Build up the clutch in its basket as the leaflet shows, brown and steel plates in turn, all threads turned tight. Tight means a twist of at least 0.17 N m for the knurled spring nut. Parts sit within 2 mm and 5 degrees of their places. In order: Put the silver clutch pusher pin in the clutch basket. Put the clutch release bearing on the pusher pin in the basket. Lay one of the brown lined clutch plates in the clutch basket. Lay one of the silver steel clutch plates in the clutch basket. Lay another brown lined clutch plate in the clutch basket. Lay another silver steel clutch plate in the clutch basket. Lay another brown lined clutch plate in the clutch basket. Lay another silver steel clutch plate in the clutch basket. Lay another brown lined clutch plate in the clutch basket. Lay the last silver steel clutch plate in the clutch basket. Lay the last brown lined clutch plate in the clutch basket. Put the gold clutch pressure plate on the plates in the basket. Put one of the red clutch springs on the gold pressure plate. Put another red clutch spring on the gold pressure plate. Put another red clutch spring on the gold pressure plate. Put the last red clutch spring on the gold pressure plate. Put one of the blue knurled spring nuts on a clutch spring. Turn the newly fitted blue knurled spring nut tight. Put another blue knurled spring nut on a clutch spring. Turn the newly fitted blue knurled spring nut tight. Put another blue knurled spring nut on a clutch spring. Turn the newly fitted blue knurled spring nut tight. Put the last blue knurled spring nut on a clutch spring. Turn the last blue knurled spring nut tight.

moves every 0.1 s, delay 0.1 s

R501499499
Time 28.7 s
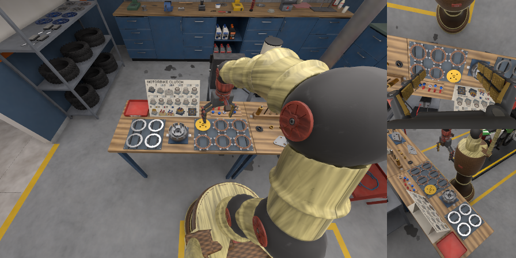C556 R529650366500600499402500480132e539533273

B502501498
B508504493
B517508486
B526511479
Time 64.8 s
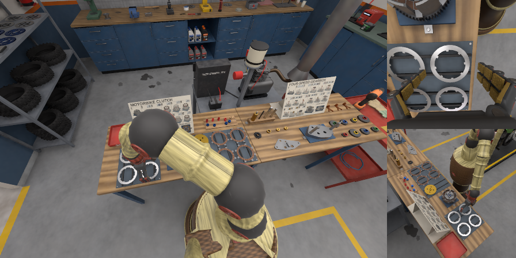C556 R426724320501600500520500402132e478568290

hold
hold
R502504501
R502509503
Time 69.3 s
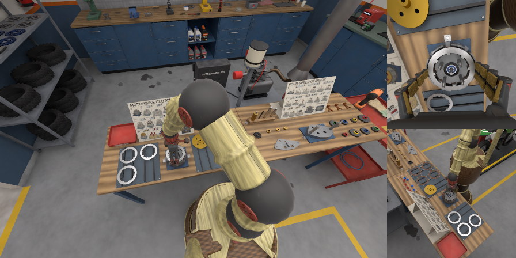C556 R469715343500600500508500400120e504556300

hold
R501498499500500500512
hold
hold
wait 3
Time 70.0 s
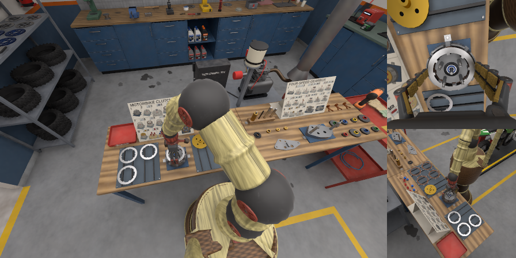C556 R469715343500600500508500400123e504556300

hold
hold
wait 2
R501489500500500500460
R502478499500500500460
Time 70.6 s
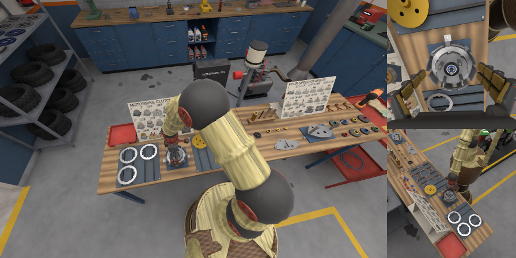C556 R469715343500600500508500400132e504556300

R504464499500500501460
R511458497
R526463496500501500460
R541476493500502499460
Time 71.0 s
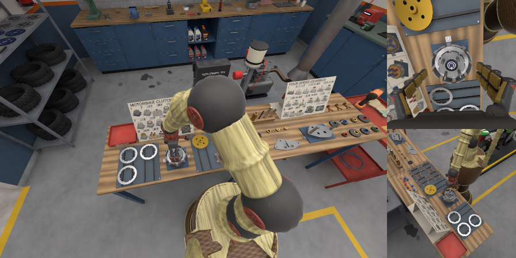C556 R471703343499600500508500400123e511549293

R551489491499504499460
R554497492499505499460
R555503491500505499460
R555507491500506499460
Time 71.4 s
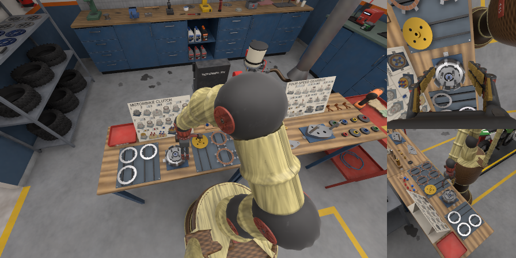C556 R488696341499600500504500400087e522543287

R554510491500506499460
R554513491500506499467
R553516491500506499500
R552518491500506499500
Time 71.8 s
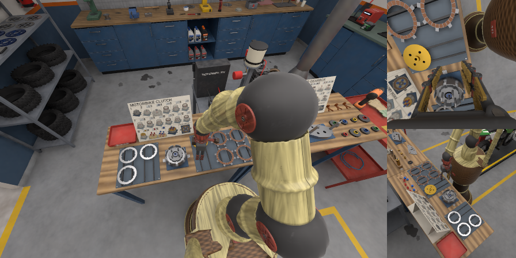C556 R510701338499600500496500400051e530543286

R552520492500506498500
R552520491500506498500
R552520491500506498500
R551520491501505499500
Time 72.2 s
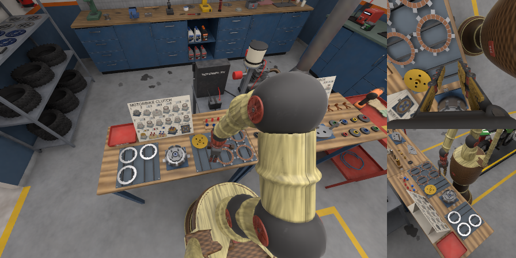C556 R530709334499600499487499401036e537545290

R545519492501504499500
R537517493500503498500
R523516496500502498500
R510515498
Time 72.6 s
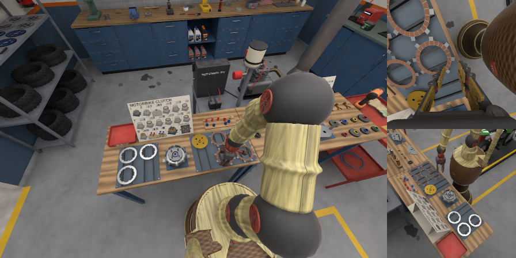C556 R548717331498600500481499402036e545549295

R502509499500501499500
hold
hold
hold
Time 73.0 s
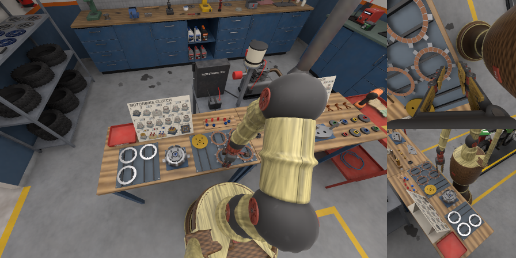C556 R550721331499600499480499402036e547552299

hold
R500505499
R500510499
R499513499
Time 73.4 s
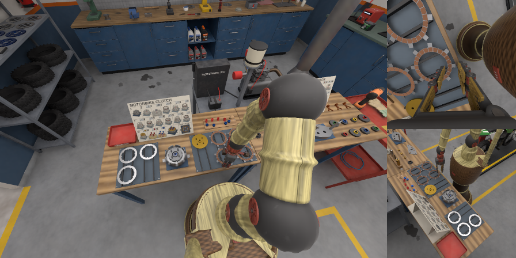C556 R550722331500600500480500402036e547553300

R500512500
R500511498
R501508499
hold
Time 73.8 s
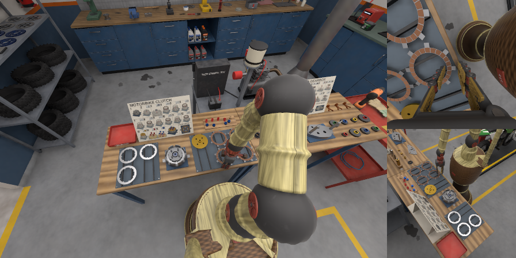C556 R550727331500600499480499402036e547557305

R500500499
hold
hold
hold
hold
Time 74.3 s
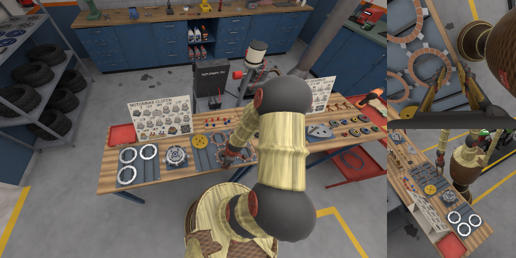C556 R550728331500600500480500402036e547558306

R500499499500500500484
hold
hold
hold
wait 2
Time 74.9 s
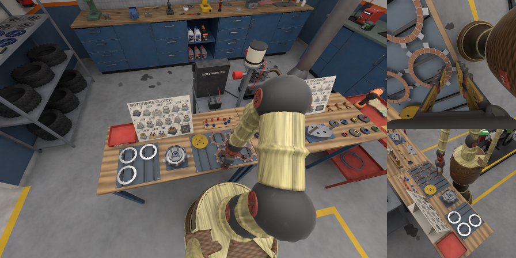C556 R550729331500600500480500402027e547558306

hold
hold
R500493498500499500490
R500484499
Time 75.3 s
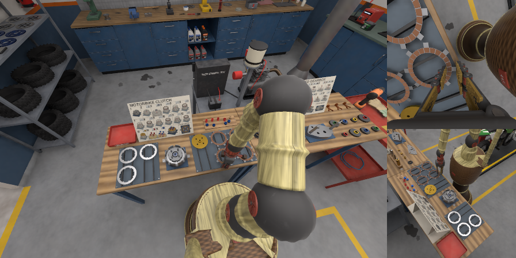C556 R550729331500600500479500402026e547558306

R492474500501502500500
R479467501500505500500
R465467503500509500500
R456470504500513500504
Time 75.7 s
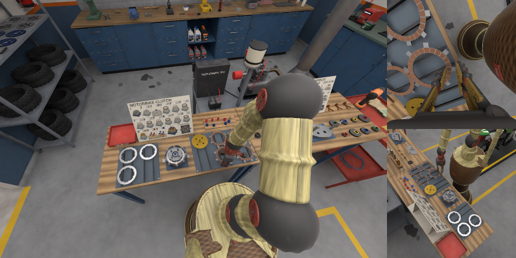C556 R546720331500600500477500403025e544551298

R451473505500516501500
R449474504499518502500
R449475504499520502500
R450476504500521502500
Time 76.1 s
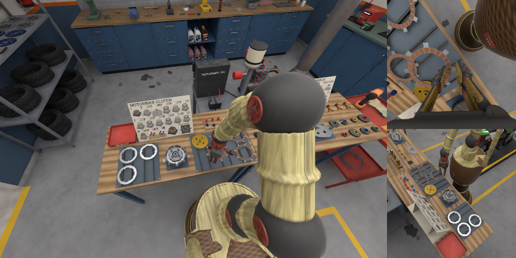C556 R528708333502600500457501410025e535545289

R449478504500522502500
R448480505500522502500
R447484505499523502500
R446488505499523502500
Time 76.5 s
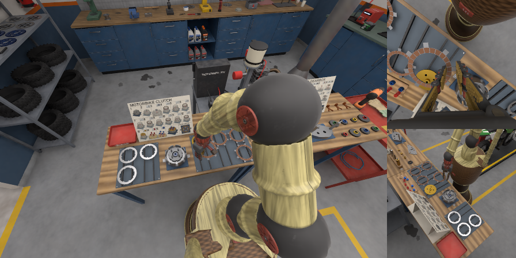C556 R507700335502600501432501427025e528542284

R445492504499522502500
R445495505500521502500
R445498504500520502500
R445499504500519502500
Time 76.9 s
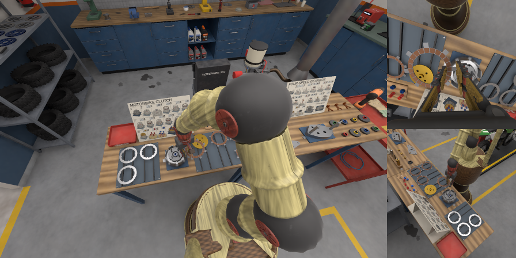C556 R484696337501600500412501452025e520543286

R445501505500518501500
R447505505500516501500
R456514504500511501500
R472525502500506502500
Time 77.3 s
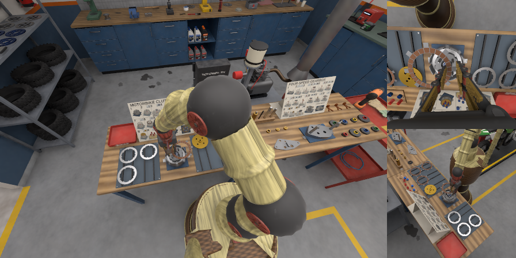C556 R462698340501600500403501475025e508548290

R487529501
R497524500
R500514500
R501505499
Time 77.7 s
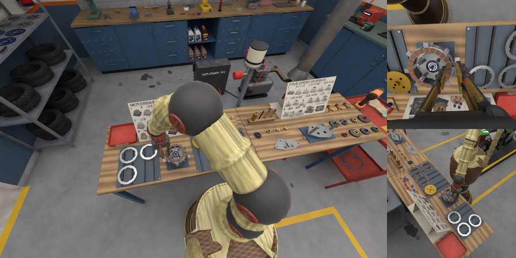C556 R455708340500600499402500480025e500555296

hold
hold
hold
R501502499
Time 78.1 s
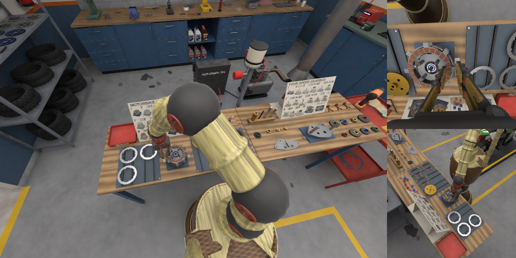C556 R454710340500600500402500480025e499555297

R501504499500499500500
R501506499
R501505499
hold
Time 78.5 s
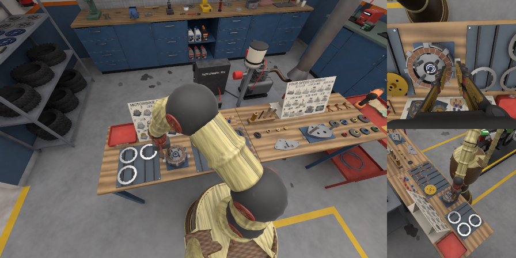C556 R454712340500600500402500480025e498557297

hold
hold
R501499499500500500510
R501499499500500500509
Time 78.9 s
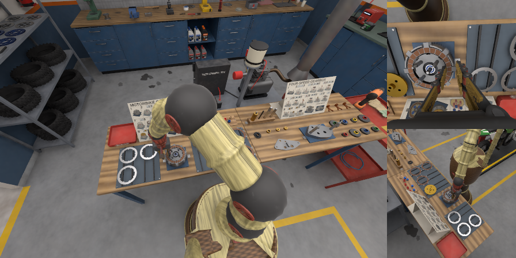C556 R454713340500600500402500480025e498557298

hold
hold
hold
hold
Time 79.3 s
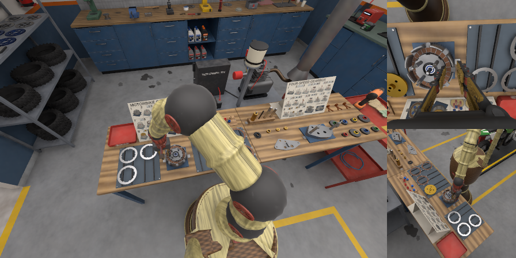C556 R454713340500600500402500480033e498557298

hold
hold
R502490499500500500540
R501479499500500500540
R497466501500500500540
